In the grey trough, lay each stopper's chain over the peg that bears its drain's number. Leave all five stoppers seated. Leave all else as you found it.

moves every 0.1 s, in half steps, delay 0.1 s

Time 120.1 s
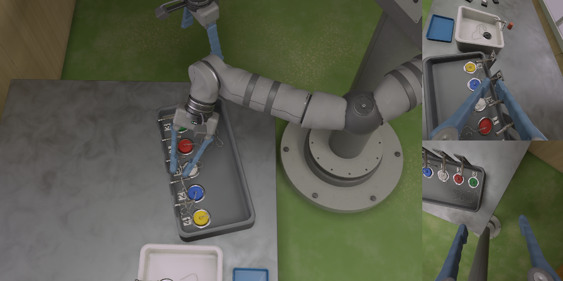C565 R493764446500600500444500583124e508711527 L479787366470576443405480524014e579736379

hold
hold
hold
hold
hold
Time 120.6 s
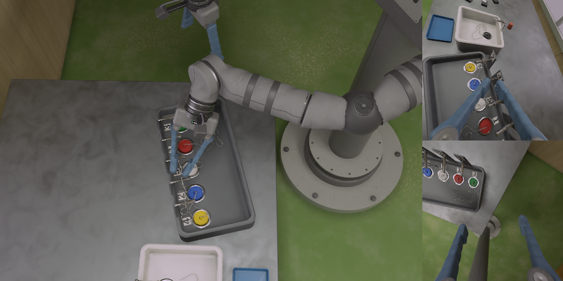C565 R493764446500600500444500583124e508711527 L479787366469576443405480524014e579736379

hold
hold
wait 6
R503512485497488501460 L513482502
R506524468496478502460 L531464504500500500540
R510536452493466503460 L562442500500500500540
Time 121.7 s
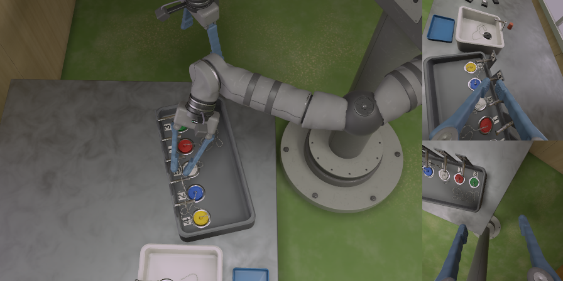C565 R494765444500600499439501579115e508713526 L481785367469576443405480524014e580736376

R511542443492460504460 L588436493500500500540e552476417
R512544438489456505460 L609440480501500498540
R510546437489456505460 L621454469501498498540
R510546437489456505460 L627466464501498498540
R510546437489456505465 L623470462501498498540
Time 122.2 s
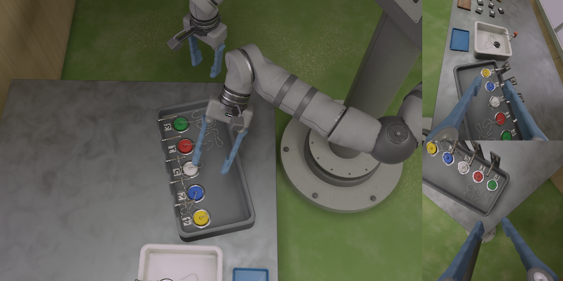C565 R496775431498600492417503556028e508724517 L504773363468576443405479524054e595732356

R513546437489456505500 L605476468499498497540
R512546438489456505500 L579484475501498496540
R512546438489456505500 L546492485501498496540
R512546438489456505500 L522496493501498498530
R513546437489456505500
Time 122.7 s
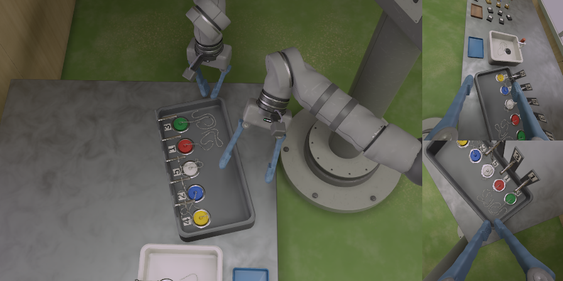C565 R499785417499599484403503525008e511736509 L519770358469576443405479524094e607729346

R512546438489456505500
R512548441489456505500e524554460
R511550443489458505500
R510558452491464503500
R508562459493472503500
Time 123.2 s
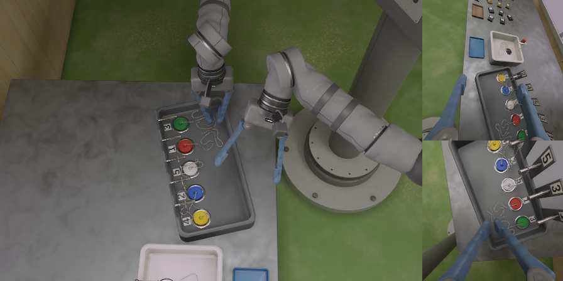C565 R501796404503597478400501493008e516746499 L519770358469576443405479523124e607729347

R505564474494482501500
R503558485
R501540496
R501518498499500502500
hold
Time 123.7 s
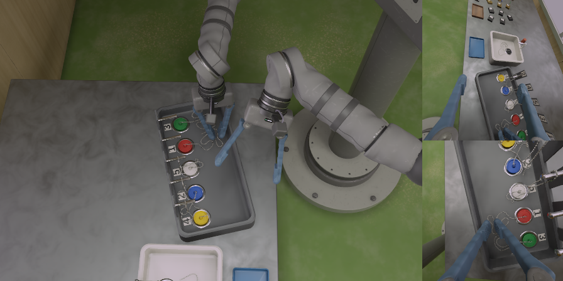C565 R502807400504597476401501485008e519753497 L519770358469576443405479523124e607728347

R500500500
hold
R500502500
R500514500
R500526500
R500536500
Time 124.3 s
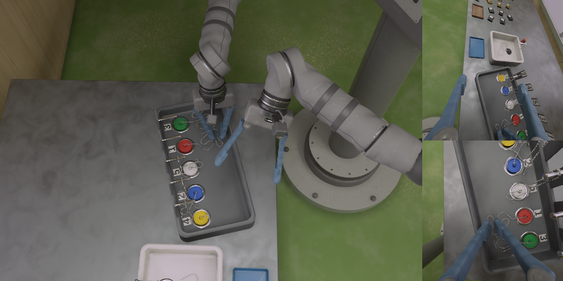C565 R502809400504597476401500485008e519754497 L519770358469576443405479523124e607729347

R500536500
R500530500
R500522500
R500520500
R500526500
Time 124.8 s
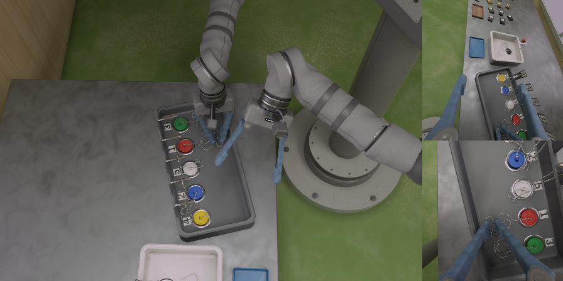C565 R502813400504597475401500485008e520756497 L520769358469576443405479523124e607729347

R500530500
R500534500500500500495
R500536500
hold
R500538500
hold
R499540502
R499540502
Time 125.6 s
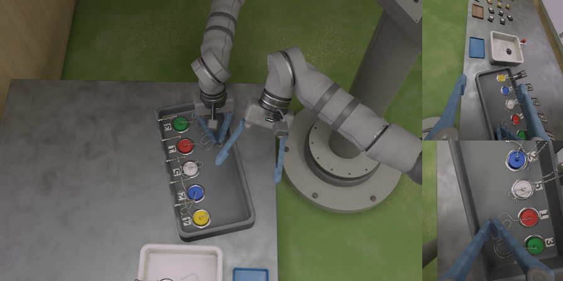C565 R502813400503597475401500485000e520756497 L520769358469576443405479523124e607729346

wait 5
R499528502
R499516502
R499494502
R499470502
R499446502
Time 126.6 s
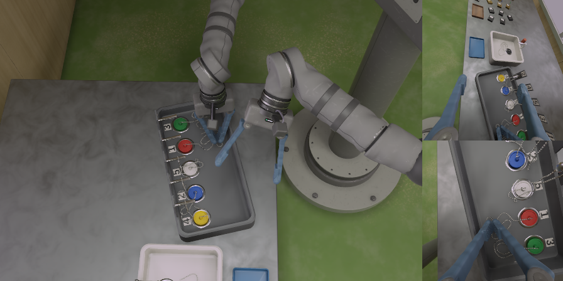C565 R502812401504597475401500485000e520756497 L519770358469576443405479523124e607729346

R500434500 L500500500
R500444500
R500460500
R500476500
hold
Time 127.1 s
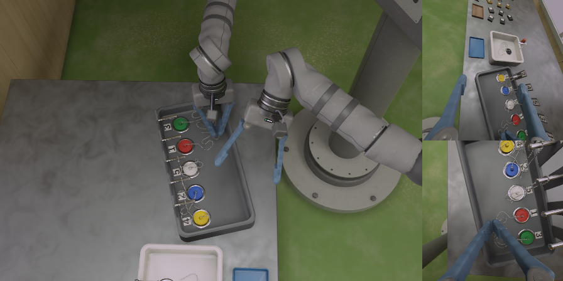C565 R502801401504597475401500485000e517750497 L519770358469576443405479523124e607729347

hold
hold
hold
R500506500494492498516
R500514500489484498500
R502520501486476496500
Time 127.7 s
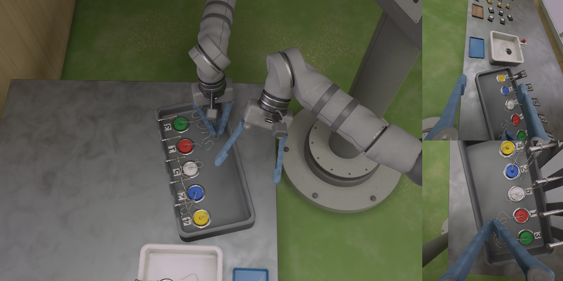C565 R502802400505596473402500481000e517751499 L519770358469576443405479523124e607729346

R502522501483474496500
R503520499483474496500
R502518501484478495500
R500512500491486496500
hold
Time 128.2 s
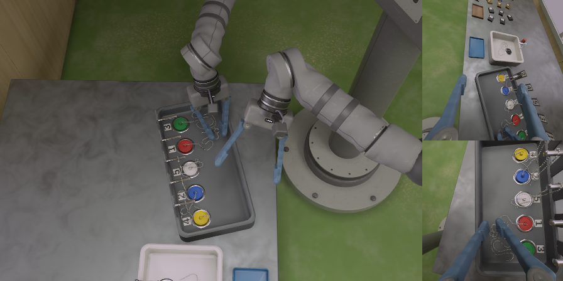C565 R502806401514592464407500464016e519757503 L519770358469576443405479523124e607729346

R500502500497498501500
R500500500
hold
R500502500
R502512501
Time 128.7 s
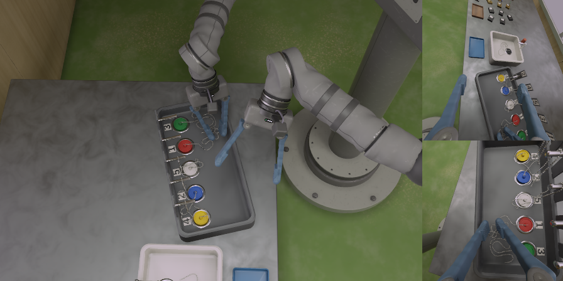C565 R502806401514592463407500463016e519758503 L519770358469576443405479523124e607729346

R502524501
R502534501
R502534501500500500493
R500526500
R499518502
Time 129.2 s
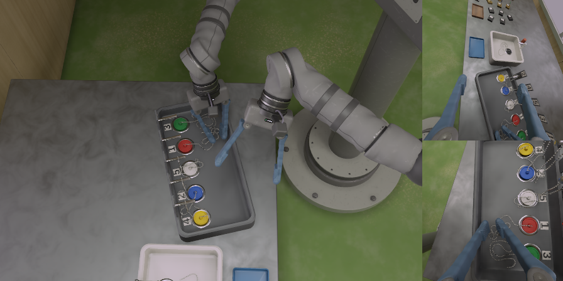C565 R502812401514592464407500463016e520761503 L519770358469576443405479523124e607729346

R500512500
R500512500
hold
R498514499
R498518499
R498522499
R498528499
R498532499500500500495
R498534499
hold
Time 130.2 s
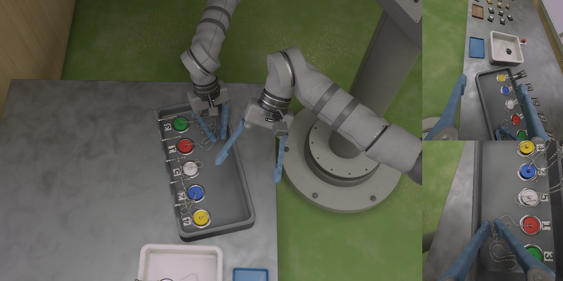C565 R502813401514592463407500463008e520761503 L520769358469576443405479523124e607729346

R497536501
R498538499
hold
R500538500
hold
hold
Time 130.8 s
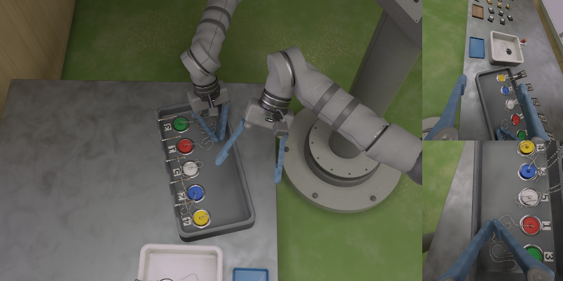C565 R502813401514592463407499463000e520761503 L520769358469576443405479523124e607729346

R500528500
R500514500
R500492500
R500468500
R498446499
R498436499
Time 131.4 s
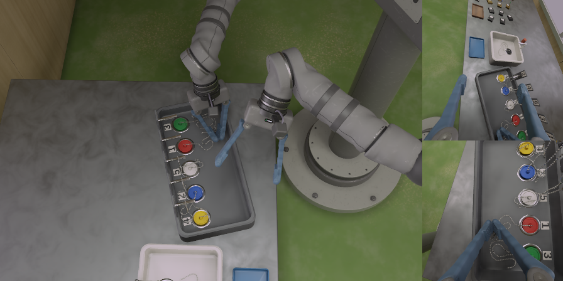C565 R502809401514592464407500463000e519759503 L519770358469576443405479523124e607729347

R500446500
R500462500
R500478500
hold
R500496500
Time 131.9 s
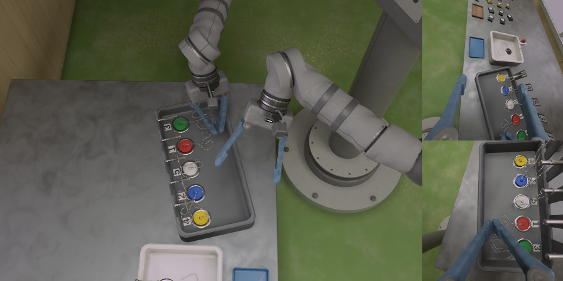C565 R502801401514592463407500463000e517755503 L519770358469576443405479523124e607729347

hold
hold
hold
hold
R498486499
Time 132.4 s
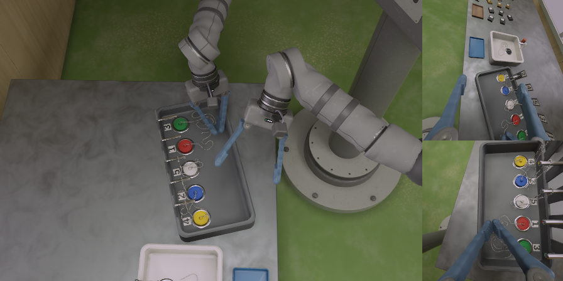C565 R502801401514592463407500463000e517755503 L519770358469576443405479523124e607729346

R496468499499500502500
R491440499497500505500
R487418501494500506500
R481404500493500507500
R476396501492500509500
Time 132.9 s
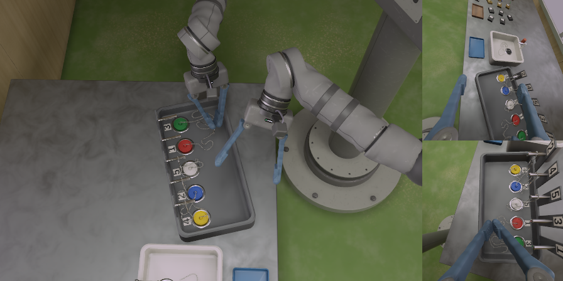C565 R500788401511591461407496463000e515749504 L519770358469576443405479523124e607729346

R464398500492498509500
R448402502492498509500
R432414501492500509500
R419428499492500509500
R413450493
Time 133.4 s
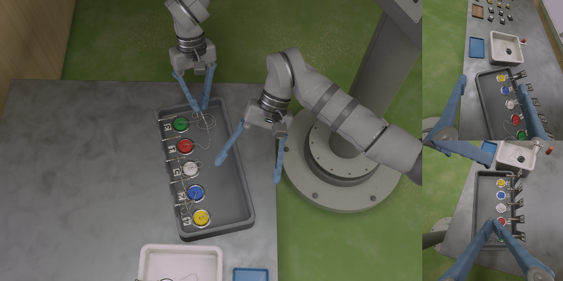C565 R488767401505589455408487463000e512738504 L519770358469576443405479523124e607729346

R410470488
R410488491
R413496501
R434500528
R458504554
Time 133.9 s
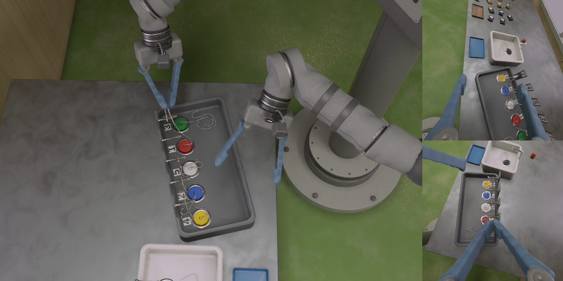C565 R470763401505589454408486463000e514730495 L519770358469576443405479523124e607729347

R479522561
R492544552
R505566529
R510582514
R514590504
